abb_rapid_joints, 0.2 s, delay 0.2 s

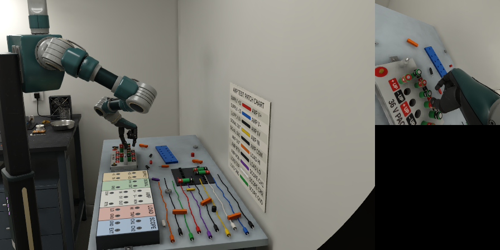R joints 56 36 -105 121 12 -94 97, 393 -71 88, -1 -21 -98, 100 -6 0, 11, tips 15 29 125, 15 65 125, 7 44 66, -10 42 59, -21 40 53. Torso joints 891. Base. Camera -447 -1554 627, 61 75 -26, 78 -63 -1
MoveAbsJ [55.9,35.5,-104.9,120.8,11.8,-93.9,96.5], vmax, fine, tool0;
g_MoveTo 11.1;
Set_thumb [14.7,28.7,124.7];
Set_index [15.5,65.4,125.5];
Set_middle [6.8,44.2,66.0];
Set_ring [-9.7,41.9,59.3];
Set_little [-21.2,40.1,53.3];
Set_torso [890.9];
Set_base [0.0,0.0,0.0];

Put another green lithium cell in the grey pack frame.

MoveAbsJ [54.4,40.8,-100.3,120.0,16.0,-98.6,104.8], vmax, fine, tool0;
g_MoveTo 10.7;
Set_thumb [14.9,29.0,124.7];
Set_index [15.5,65.7,125.5];
Set_middle [5.8,42.5,72.2];
Set_ring [-9.7,39.9,63.3];
Set_little [-21.2,39.1,58.3];
